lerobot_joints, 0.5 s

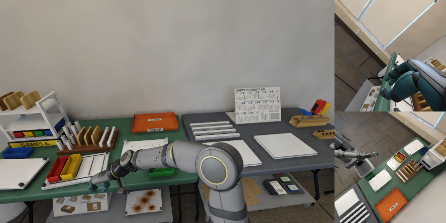R joints 9 33 55 107 35 21 -82, 373 386 875, 3 25 -97, 7 97 25, 17, tips 12 24 104, 18 54 105, 3 54 105. Torso joints 444. Base. Camera 29 149 1439, 85 -10 -52, -12 -99 0
{"j1.pos": 8.7, "j2.pos": 32.5, "j3.pos": 55.0, "j4.pos": 106.9, "j5.pos": 35.4, "j6.pos": 21.3, "j7.pos": -82.4, "grip.pos": 22, "thumb_x.pos": 12.5, "thumb_y.pos": 24.1, "thumb_z.pos": 104.1, "index_x.pos": 17.7, "index_y.pos": 54.3, "index_z.pos": 105.4, "middle_x.pos": 3.1, "middle_y.pos": 54.1, "middle_z.pos": 105.0, "t1.pos": 443.5, "forward.pos": 0.0, "left.pos": 0.0, "turn_left.pos": 0.0}

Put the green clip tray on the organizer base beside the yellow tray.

{"j1.pos": 11.3, "j2.pos": 27.7, "j3.pos": 52.1, "j4.pos": 108.1, "j5.pos": 38.9, "j6.pos": 16.2, "j7.pos": -76.0, "grip.pos": 22, "thumb_x.pos": 12.4, "thumb_y.pos": 23.9, "thumb_z.pos": 104.1, "index_x.pos": 17.7, "index_y.pos": 54.0, "index_z.pos": 105.4, "middle_x.pos": 3.1, "middle_y.pos": 54.0, "middle_z.pos": 105.0, "t1.pos": 443.5, "forward.pos": -0.1, "left.pos": -0.1, "turn_left.pos": 0.0}
